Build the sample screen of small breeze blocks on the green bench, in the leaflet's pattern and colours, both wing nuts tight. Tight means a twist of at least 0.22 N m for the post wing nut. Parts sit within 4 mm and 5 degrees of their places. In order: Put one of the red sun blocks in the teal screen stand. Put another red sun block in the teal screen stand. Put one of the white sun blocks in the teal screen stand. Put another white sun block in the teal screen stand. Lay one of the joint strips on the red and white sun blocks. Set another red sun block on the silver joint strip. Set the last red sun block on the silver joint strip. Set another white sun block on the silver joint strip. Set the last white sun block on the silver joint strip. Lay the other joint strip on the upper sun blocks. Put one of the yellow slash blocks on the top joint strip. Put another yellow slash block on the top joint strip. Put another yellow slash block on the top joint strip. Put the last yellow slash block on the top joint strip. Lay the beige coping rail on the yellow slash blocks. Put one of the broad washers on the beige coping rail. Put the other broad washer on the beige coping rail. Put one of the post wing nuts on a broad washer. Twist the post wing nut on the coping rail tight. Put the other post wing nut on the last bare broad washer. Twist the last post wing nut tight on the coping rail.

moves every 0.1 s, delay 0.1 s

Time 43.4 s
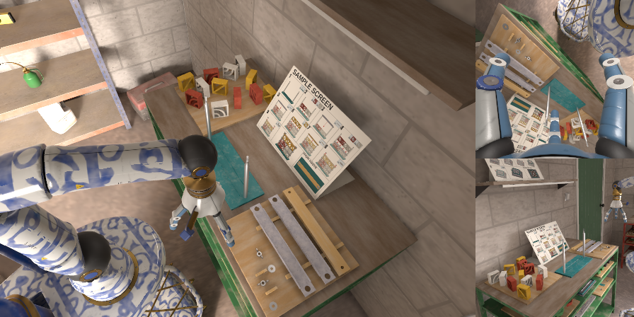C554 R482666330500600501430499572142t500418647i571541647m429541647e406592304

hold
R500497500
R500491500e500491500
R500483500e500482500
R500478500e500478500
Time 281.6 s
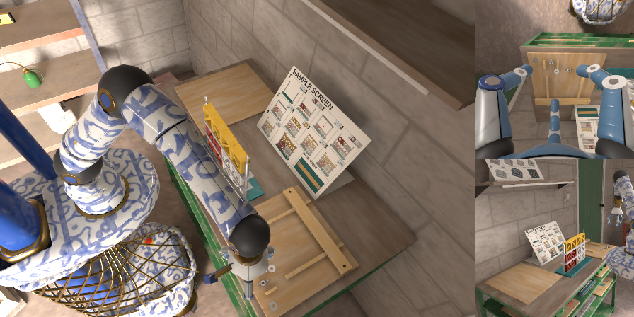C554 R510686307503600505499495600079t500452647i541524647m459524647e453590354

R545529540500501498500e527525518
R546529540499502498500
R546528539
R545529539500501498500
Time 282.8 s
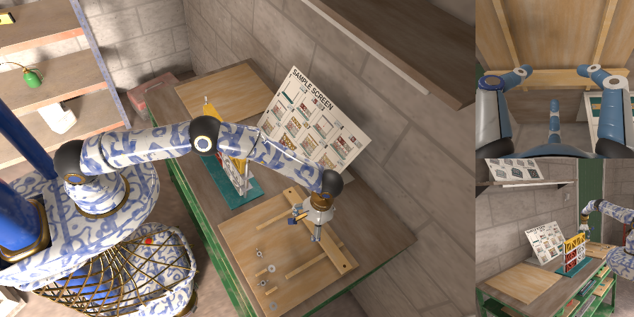C554 R561724352505600503504497600080t500452647i541524647m459524647e482636367

R500510499
hold
hold
hold
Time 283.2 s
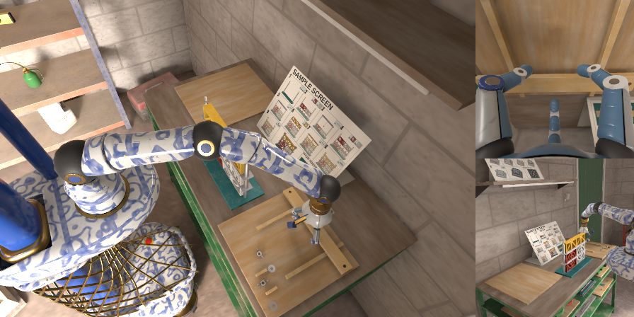C554 R561729352506600503504497600080t500452647i541524647m459524647e482640368

hold
R506505502501498501500
R511510505502496503500
R509513503
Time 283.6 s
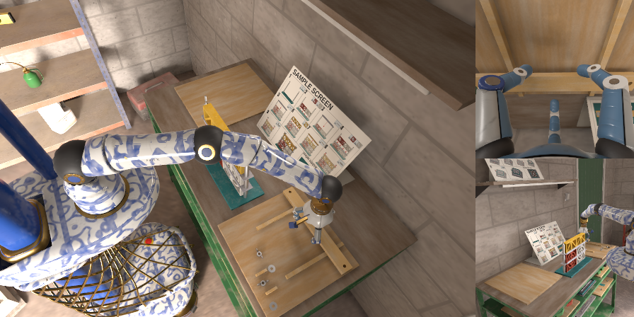C554 R563730353505600504502496600080t500452647i541524647m459524647e483643366

R504512502501499500500
R501510501501499500500
R500510500
hold
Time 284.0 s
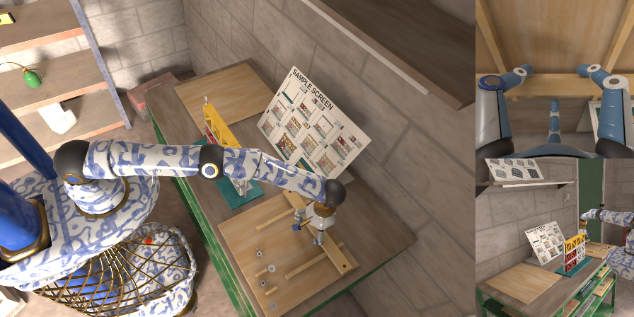C554 R564736354503600506500494600080t500452647i541524647m459524647e484654362

R500501500
hold
hold
hold
R500500501499501498500
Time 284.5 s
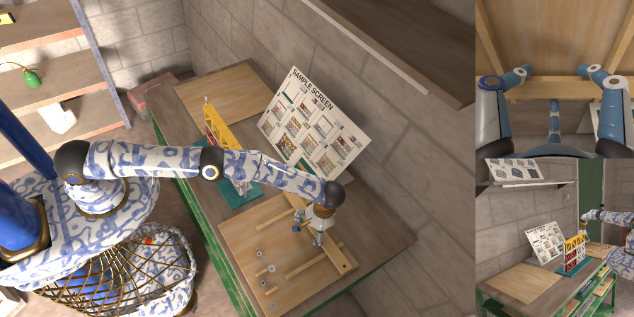C554 R565737354503600506500494600080t500452647i541524647m459524647e484656361

R499500501498501497500
R498500502498501498500
hold
hold
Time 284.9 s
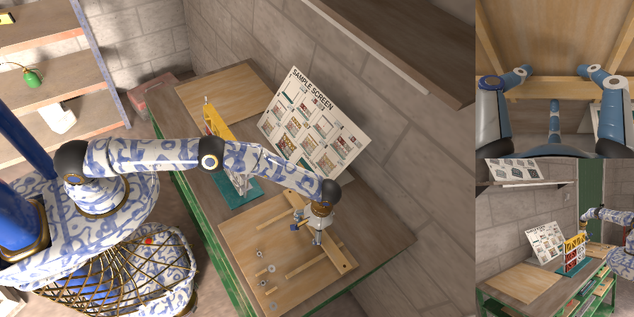C554 R564737355506600504501496600080t500452647i541524647m459524647e484650365

R500499500
Rt500510500i491495500m509495500
Rm512493501
Rm512494501
Rm511494500
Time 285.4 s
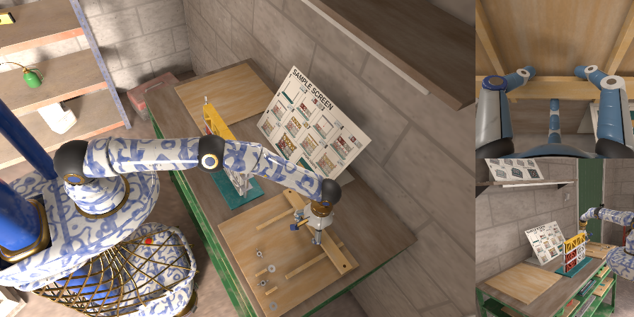C554 R564737354506600503501496600066t500459647i536521647m465520647e484650365

hold
Rm512493498
Rt500502499i498500500m515491496
Ri497500499m516491494
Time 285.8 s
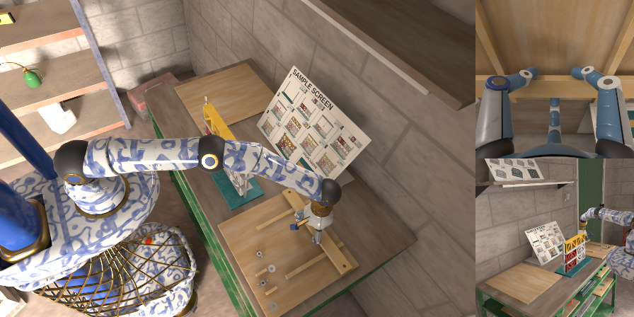C554 R564737354506600503501496600058t500461647i534519647m471517648e484650365

Rt500504498i495501499m516491494
Rt500506499i493503499m516491494
Rt500508499i491504499m515490494
hold
hold
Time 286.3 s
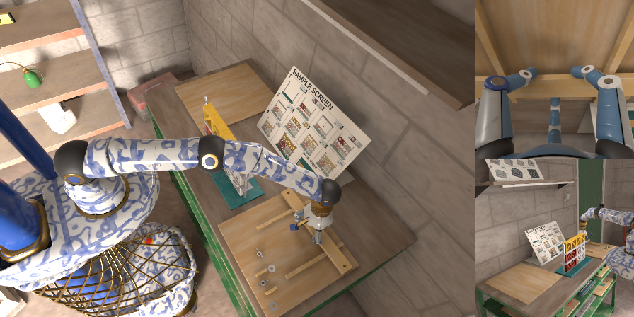C554 R564737354506600503501496600056t500462647i535518647m474516648e484650365

R500488500
R499474501
R492462507
R484454513
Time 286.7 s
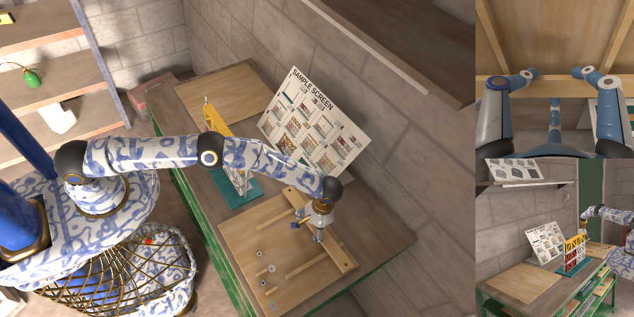C554 R564731355506600504501496600056t500462647i534519647m473516648e483646366

R473451522
R464452529500500500500
R461453532e466443532
R461454532499500500500
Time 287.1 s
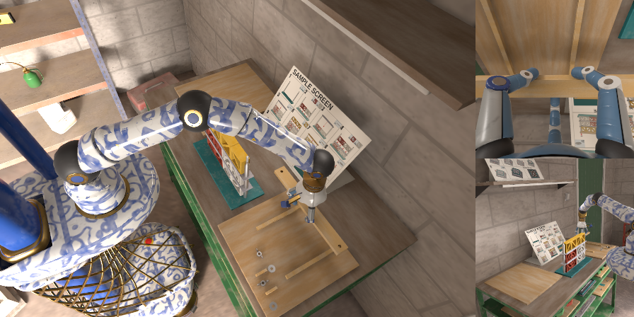C554 R553711364508600504501496600056t500462647i534519647m473516648e474619377

R462455533
R461455532
R462455532
R462455533500500501500
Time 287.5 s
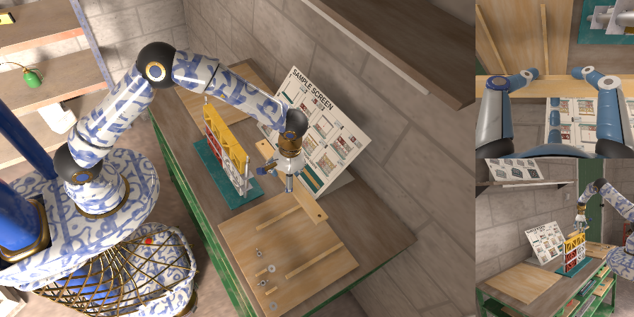C554 R536691378509600503501497600056t500463647i534519647m473516648e456598387

R459460536
R456467538
R454479541e457479503
R452489543e460483502
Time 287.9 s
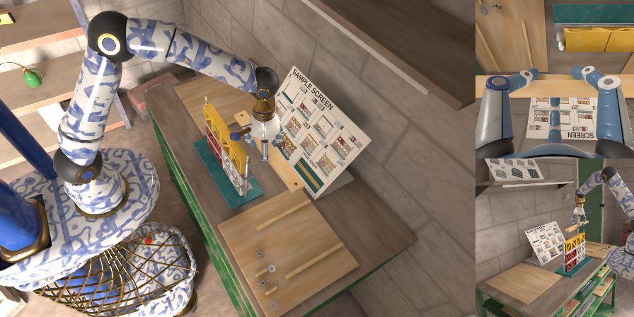C554 R518674393509600503501497600056t500463647i534519647m473516648e436584389

R454497541e466487499
R458501537
R467504531500500500500
R475506523
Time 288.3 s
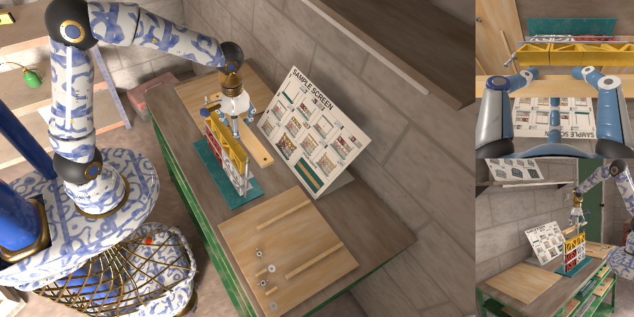C554 R497672411508600503501497600056t500463647i534519647m473516648e421578388

R482507516
R488506511
R494504506
hold
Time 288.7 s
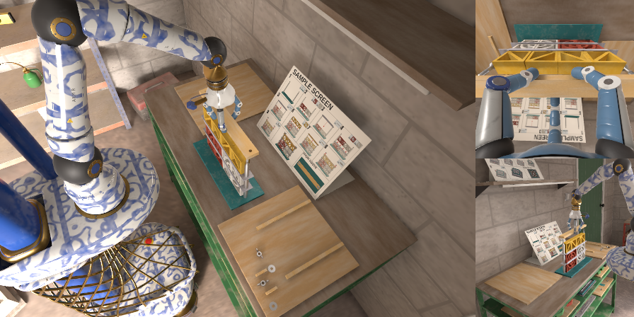C554 R489675419509600503502497600056t500463647i534519647m473516648e417577388

hold
R500499500
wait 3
R498501498500501501500
R497502498
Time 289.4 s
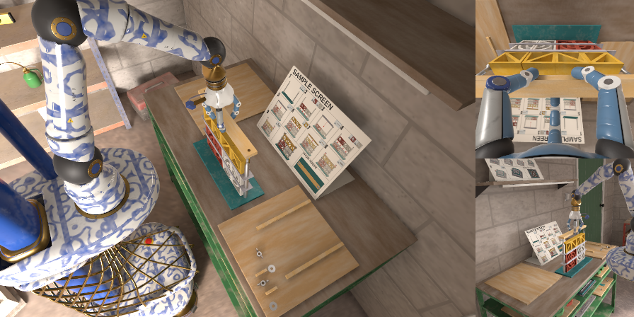C554 R488676419508600503501497600056t500463647i534519647m473516648e417577388

hold
R500500499
hold
hold
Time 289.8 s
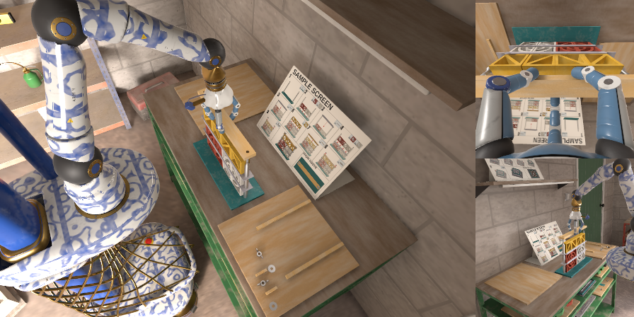C554 R488676419508600503502497600056t500463647i534519647m473516648e417577388

hold
R499501500501501500500
R499503500
R500503500
R500503500
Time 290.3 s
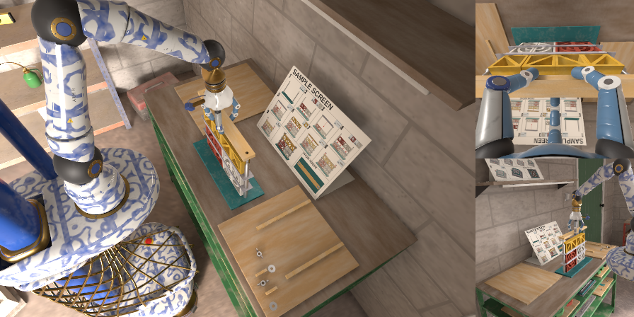C554 R487677419508600503503496600056t500463647i534519647m473516648e417577388

R500504500
R500503500
R500502500
hold
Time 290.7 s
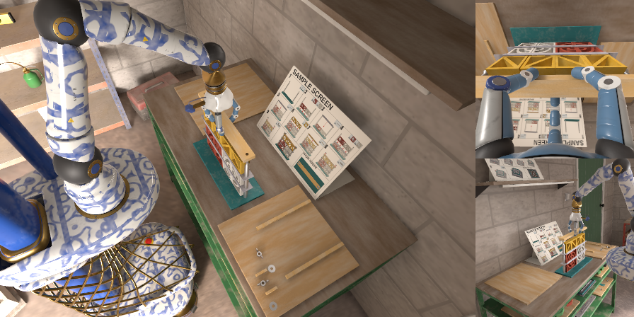C554 R488679419508600504503496600056t500463647i534519647m473516648e417577389

hold
hold
hold
R500504500
R500508500
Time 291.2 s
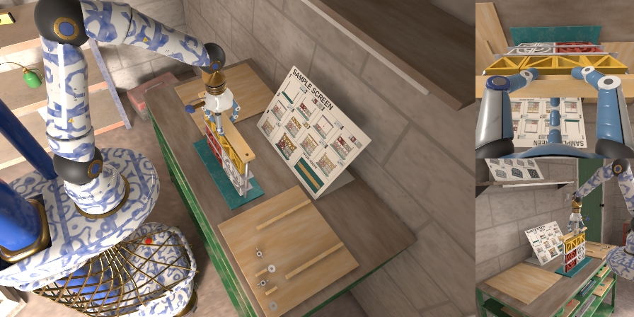C554 R488679419508600504503496600056t500463647i534519647m473516648e417577389

R500509500
R500508499
R500506499
R500505500
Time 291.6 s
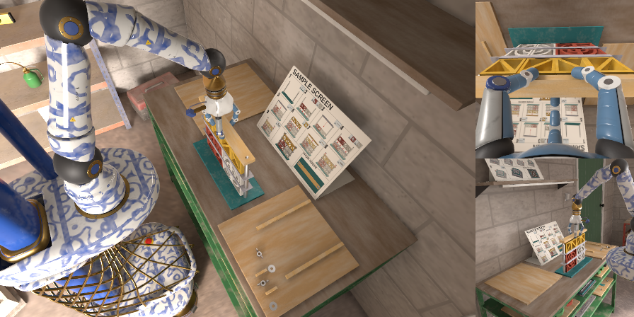C554 R488683418507600503503496600056t500463647i534519647m473516648e419578391

hold
hold
hold
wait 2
R500501500
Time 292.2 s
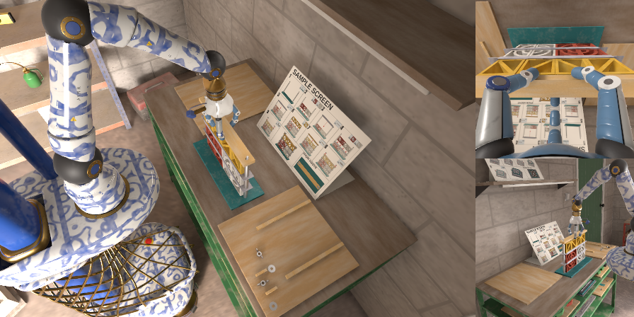C554 R488684419508600504503496600056t500463647i534519647m473516648e419578391

R500503500
R500504500
R500503500
hold
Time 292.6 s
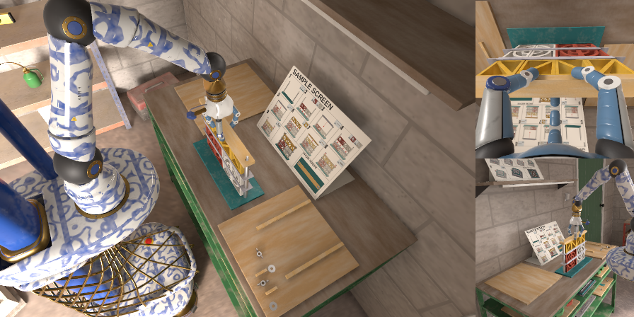C554 R488686419507600503503496600056t500463647i534519647m473516648e419579392

hold
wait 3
R500501500t500498501i501501501m500499500
Rt500487503i510506503m489505503
Rt500475503i523514503m473515503
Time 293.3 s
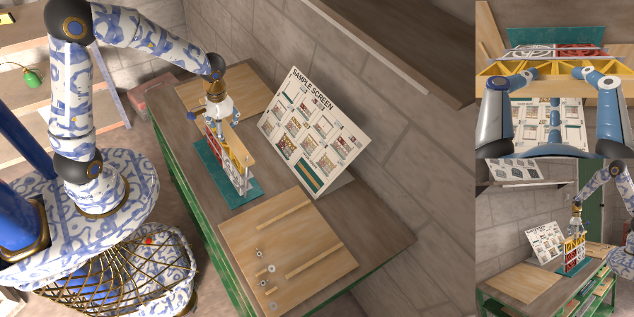C554 R488686419507600504503496600058t500461647i535519647m472517648e420579392

Rt500462500i531519500m463521500
Rt500469497i527516497m467519496
hold
Rt500492498
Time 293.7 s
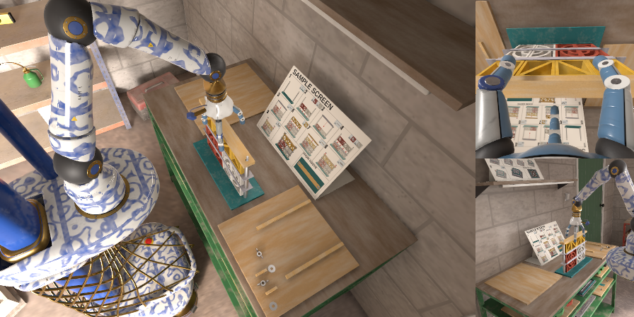C554 R488686419508600504503496600138t500422648i567538648m435538649e420579392

Rt500497499
hold
hold
R501489498t500507500i496498500m504498500
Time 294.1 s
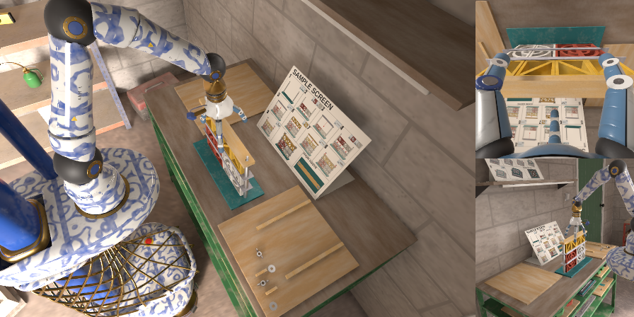C554 R488686419508600504503496600142t500418647i570540647m430541647e420579392

R502480495500502500500t500513500i491495500m509495500
R507482481500508500500t500512500i490495500m509495500
R514489466500515501500t500509499i491495499m509495499
R519492453500520501500t500506500i491495499m509495499e506500495
